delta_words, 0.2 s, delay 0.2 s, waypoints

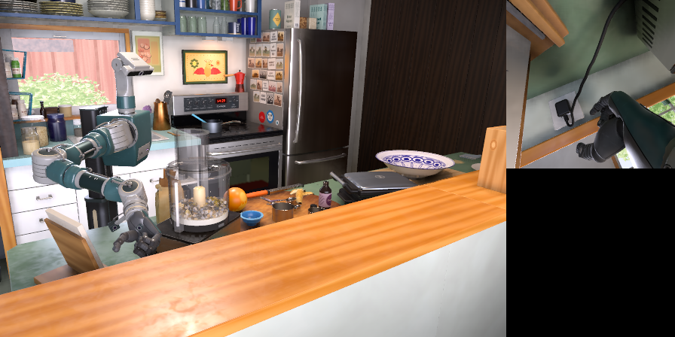R -292 470 860, -13 3 -99, 73 68 -7, 37, tips 15 11 125, 15 83 125, 6 43 74, -10 40 66, -21 39 60. Base. Camera 612, 0 27 96, 100 -1 0

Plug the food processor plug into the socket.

R left 4 up 16 away 2 tipaway 1 cw 4 tipright 8 open 3t500498500i500501500m500500500r500500500l500500500 B500500500
